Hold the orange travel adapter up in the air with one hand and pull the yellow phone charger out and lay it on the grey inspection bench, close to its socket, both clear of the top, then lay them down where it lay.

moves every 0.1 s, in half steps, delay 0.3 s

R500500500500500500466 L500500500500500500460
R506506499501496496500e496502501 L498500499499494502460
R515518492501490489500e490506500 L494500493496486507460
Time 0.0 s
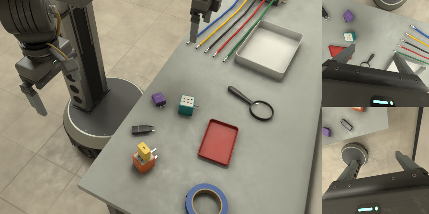C552 R450620350500600500456500410110e390539359 L540629429500600500544500590110e527534490

R526530487502482481500e485516498 L490500486493476512460
R533538484503476477500e477538489 L487502481490470517460
R536542481502474473500e473558484 L486502477488464517468
R536546481504472472500 L486502477488464519500
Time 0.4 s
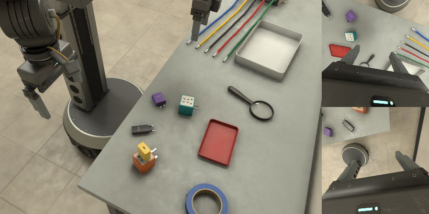C552 R452623349506600501462504408110e389540359 L539629428496600497536504593071e529536491

R536546481503472470500 L486500477488464519500
R536546481503472470500 L486500477486464520500
R539544482501472471500 L486500477486462518500
R539544482502472473500 L486500477486462518500
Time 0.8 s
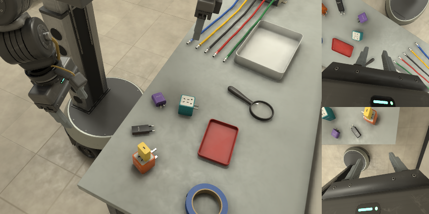C552 R459632345524597507481511402076e384553356 L536629423485598487512515598039e537540495

R537542483504474472500 L486500479488464519500
R535542481503474470500 L488500476488464519500
R535542481503472470500 L488498476488464519500
R535544483504472472500 L488500476488464519500
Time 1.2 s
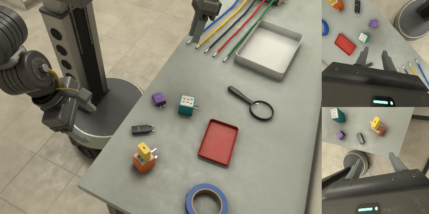C552 R467640341540591515502515401076e382566353 L533629418478594474484523596039e544546499

R537544483504472472500 L488500476486464520500
R535542481502474473500 L490500476486464518500
R535542481501474471500 L488498476488464517500
R533542484503474470500 L488498476488464519500
